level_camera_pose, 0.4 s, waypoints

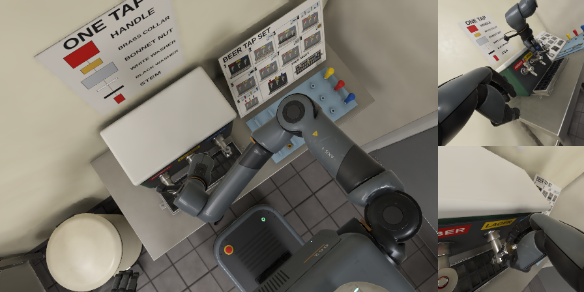R -62 1120 146, -1 100 0, 28 0 96, 23, tips 16 26 124, 25 65 124, 6 66 124, -14 43 56. L -259 1130 -200, 6 84 53, -6 54 -84, 22, tips 17 -27 123, 25 -66 124, 6 -66 125, -14 -66 121. Base. Camera 2107, 0 98 19, 100 0 0
R485780286499600500528500596023t500500500i500500500m500500500r500500500 L435783200506584553494554416022t500500500i500500500m500500500r500500500 B500500500

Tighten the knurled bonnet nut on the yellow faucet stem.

R485780287500600500542500591029t500497500i500504500m500503500 L435782200506584553494554416022t500501500 B500500499
